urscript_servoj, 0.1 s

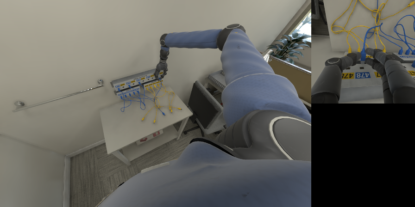R joints 92 49 -108 75 -69 10 27, 885 -474 251, 4 12 -99, 0 99 12, 9, tips 0 -16 176, 15 15 178, -15 16 177. Torso joints 892. Base. Head -27 51. Camera 127 -43 921, 56 -28 -78, -45 -89 0
servoj([1.6133, 0.8529, -1.8883, 1.3061, -1.2058, 0.1798, 0.4775])
rq_move(240)
set_thumb([0.000, -0.016, 0.176])
set_index([0.015, 0.015, 0.178])
set_middle([-0.015, 0.016, 0.177])
set_torso([0.892])
set_base([0.000, 0.000, 0.0000])
set_head([-0.4697, 0.8895])

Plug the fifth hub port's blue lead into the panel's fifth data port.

servoj([1.6080, 0.8395, -1.8885, 1.2818, -1.2009, 0.1795, 0.4665])
rq_move(255)
set_thumb([0.000, 0.000, 0.170])
set_index([0.015, 0.000, 0.172])
set_middle([-0.015, 0.005, 0.173])
set_base([0.000, 0.000, 0.0003])
